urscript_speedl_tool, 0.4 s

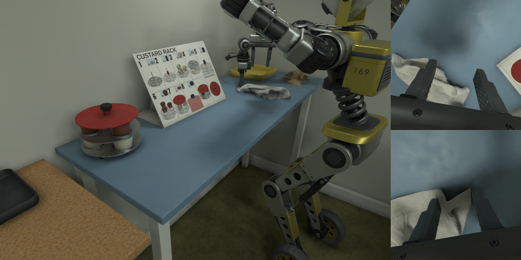R 255 440 1414, 0 100 0, 17 0 99, 46. L 284 271 1148, 0 100 0, -99 0 14, 53. Base. Camera 463, 0 46 89, 100 0 0

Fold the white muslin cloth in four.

speedl(in_tool([0.000, 0.000, 0.017, 0.00, 0.00, 0.03]), a=5) # right
rq_move(149) # right
speedl(in_tool([0.000, 0.000, 0.000, 0.00, 0.00, 0.00]), a=5) # left
rq_move(131) # left
set_base([0.000, 0.000, 0.000])
